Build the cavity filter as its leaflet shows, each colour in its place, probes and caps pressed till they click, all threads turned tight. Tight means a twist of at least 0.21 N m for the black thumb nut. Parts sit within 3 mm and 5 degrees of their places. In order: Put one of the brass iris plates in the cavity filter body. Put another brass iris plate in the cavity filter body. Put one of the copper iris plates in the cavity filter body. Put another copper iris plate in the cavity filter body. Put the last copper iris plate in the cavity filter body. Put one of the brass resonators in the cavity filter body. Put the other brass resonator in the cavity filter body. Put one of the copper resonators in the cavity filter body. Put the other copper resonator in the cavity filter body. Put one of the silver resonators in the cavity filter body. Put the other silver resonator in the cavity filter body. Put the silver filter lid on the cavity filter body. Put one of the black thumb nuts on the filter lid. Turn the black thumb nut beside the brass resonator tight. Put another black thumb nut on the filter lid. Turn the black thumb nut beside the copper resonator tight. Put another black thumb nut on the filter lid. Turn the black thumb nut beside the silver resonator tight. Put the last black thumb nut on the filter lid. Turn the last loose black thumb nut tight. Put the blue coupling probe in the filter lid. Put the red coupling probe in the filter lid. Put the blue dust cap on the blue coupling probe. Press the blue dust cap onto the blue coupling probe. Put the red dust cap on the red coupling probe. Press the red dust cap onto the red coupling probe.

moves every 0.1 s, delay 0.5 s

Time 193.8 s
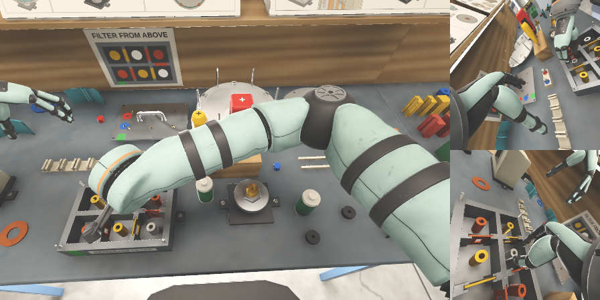C554 R442612301496600502426496567013t513522604i513558606m506537562e533562307 L405586325500600500413501451081t513510603i520411604m506411605e363556247 E497546

R542467502497497496500 L521508522503483499500t500493500i500511500m500512500
R542467503497497496500 L521508523504483498500t500495500i500507500m500512500
R543468503497497496500 L521508523504483498500t500497500i500506500m500505500
R544469503498497496500 L522509522504483498500i500504500m500505500
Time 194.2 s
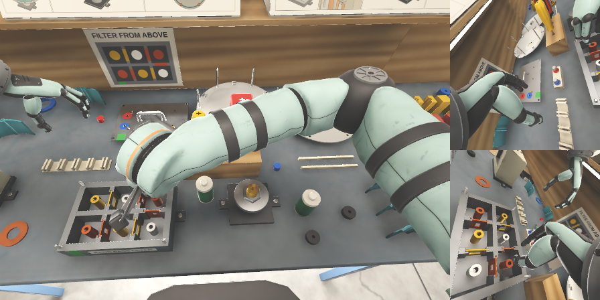C554 R456604301500600498423501564013t513522604i513558606m506537562e545555311 L413590334497600496426495432058t513495604i520425606m506422605e366559256 E497546

R545471504498497496500 L522510521504482499500t500501500i500501500m500501500e518517521
R545474505498497497500 L521511521504482499500t500497499i500503499m500504499
R547477506498497497500e544494480 L521512521503483499500t500499500i500501500m500501500
R549481508498497497500 L521515519501483500500t500497500i500502500m500501500
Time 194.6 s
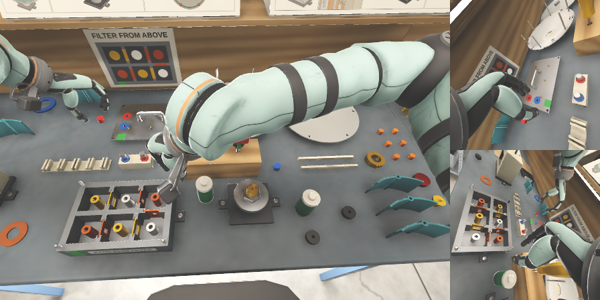C554 R474590303505600495421507561013t513522604i513558606m506537562e563544311 L422594345499600499446499416034t513484604i520438606m506437605e370563265 E497546

R550489510498496498500 L520516518499482501500t500494499i500503499m500502499
R550495511499496498500 L518516516498483501500t500499500i500499500m500499500
R549503513500496499500 L514514511498487500500t500501500m500499500
R547511515500496500500 L509510506498491500500
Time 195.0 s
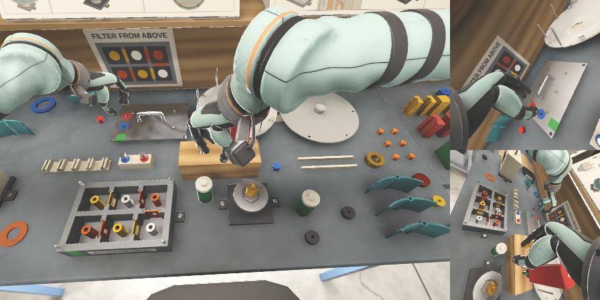C554 R493578305510599492418512556013t513522604i513558606m506537562e582535304 L431600355501600504471504405029t513482604i520441605m505441605e378569274 E497546

R544518516501496501500 L504505502498495500500
R540523517502497502500
R537528519502497502500
R534530520502497503500
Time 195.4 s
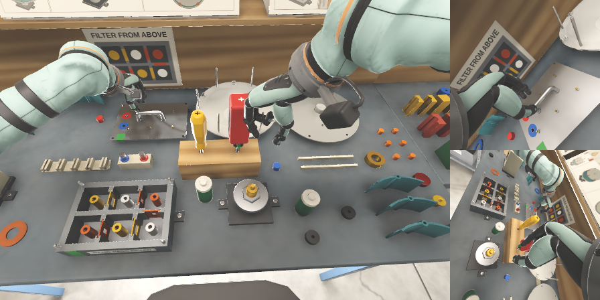C554 R515573309513599491416516552013t513522604i513558606m506537562e602535292 L439607363500600502496502400022t513477604i520444605m505443604e388574284 E497546

R531531521503497504500
R527530521503497505500 L500499499
R522525518503498504500
R517519514503498503500
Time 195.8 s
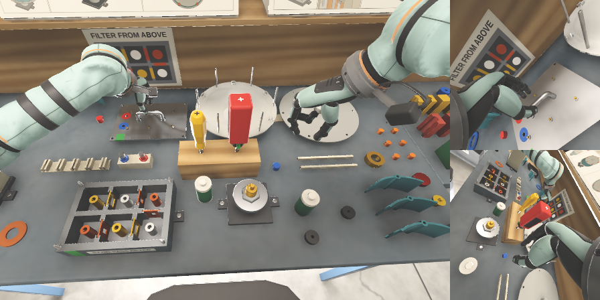C554 R534581317511599493413513547013t513522604i513558606m506537562e616542277 L441610365500600500505500400026t513480604i520441605m505441605e392575287 E497546

R511513510502498502500
R507508507502499502500
R503504503
hold
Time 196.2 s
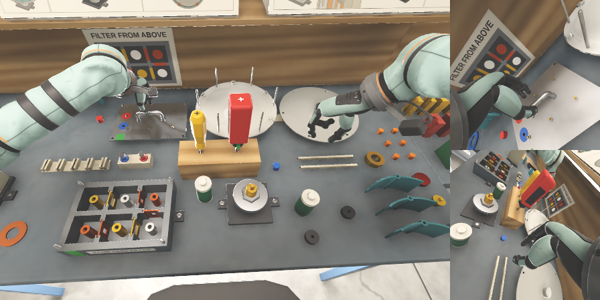C554 R548595327504600496410505543013t513522604i513558606m506537562e621549269 L441610365500600500505500400026t513480604i520441605m505441605e392575287 E497546

hold
hold
hold
hold
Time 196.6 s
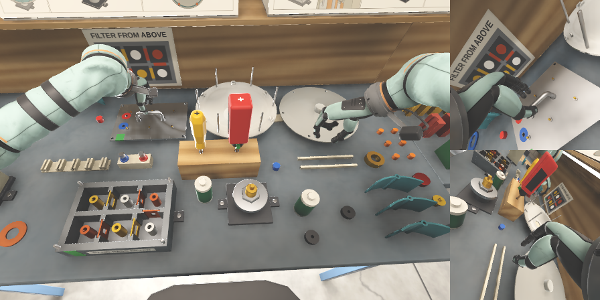C554 R554602332499600499409500541013t513522604i513558606m506537562e622553268 L442610365500600500505500400026t513480604i520441605m505441605e392575287 E497546

R498498498
hold
R499498499
hold
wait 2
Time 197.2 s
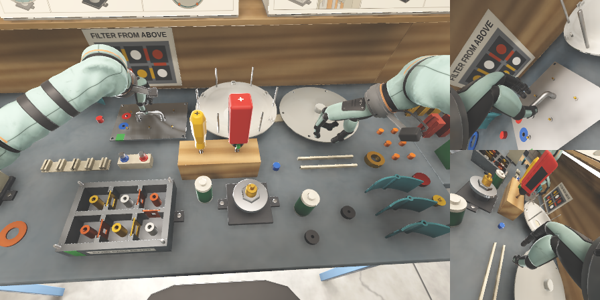C554 R554603332499600500409499541013t513522604i513558606m506537562e622553268 L441610365500600500505500400026t513480604i520441605m505441605e392575287 E497546

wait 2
L499505499
L499511498
L499511498
L499508498
L500504498
hold
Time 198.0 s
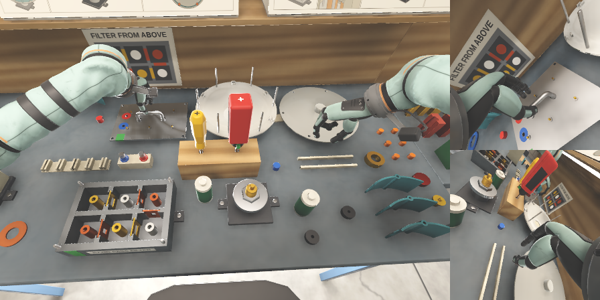C554 R554603332499600500409499541013t513522604i513558606m506537562e622553268 L442610365500600500505500400026t513480604i520441605m505441605e392575287 E497546

hold
Lt500498500i500503500m500502500
Lt500496500i500505500m500504500
Li500505500
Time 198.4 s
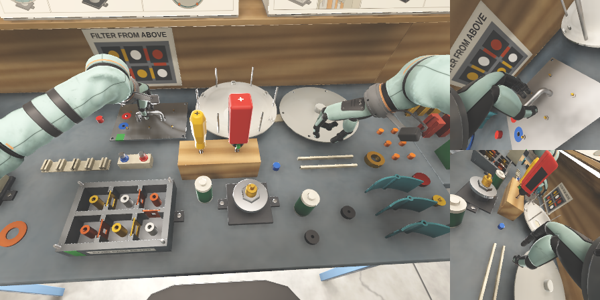C554 R554603332499600500409499541013t513522604i513558606m506537562e622553268 L441615365500600500505500400026t513480604i520441605m505441605e392578286 E497546

Lt500496500i500505500m500504500
Lt500497500i500505500m500504500
Lt500497500i500505500m500504500
Lt500497500i500505500m500504500
Lt500497500i500504500m500504500
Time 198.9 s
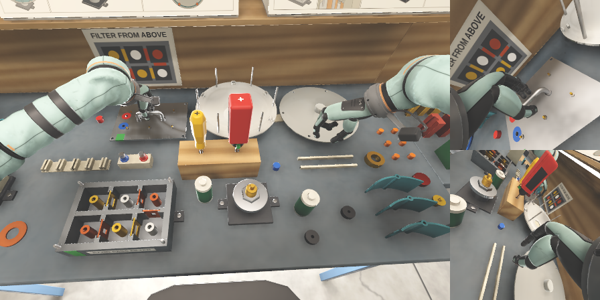C554 R554603332499600500409499541013t513522604i513558606m506537562e622553268 L441615365500600500505500400023t513478604i520443605m505443605e392578286 E497546

Lt500497500i500500499m500504500
Lt500497500i500500499m500505500
Lt500498500m500501500
Lt500494498i499505499m500502498
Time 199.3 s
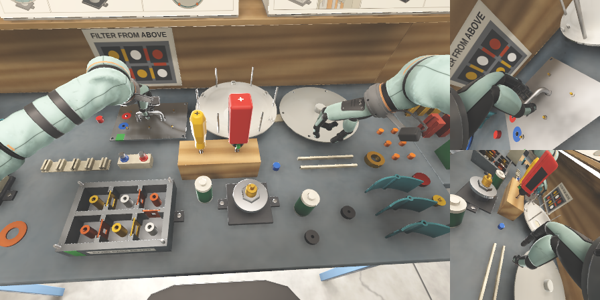C554 R554603332499600500409499541013t513522604i513558606m506537562e622553268 L441615365500600500505500400013t513474604i520449606m505448605e393578286 E497546

Lt501487496i498509498m499506497
Lt502482493i498511497m499509496
hold
Lt502482493i498510496
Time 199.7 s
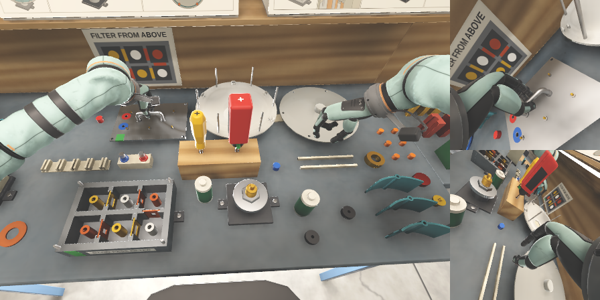C554 R554603332499600500409499541013t513522604i513558606m506537562e622553268 L441615365500600500505500400008t513472604i520450605m506451605e393578286 E497546

Li498510496
hold
hold
Le500494502
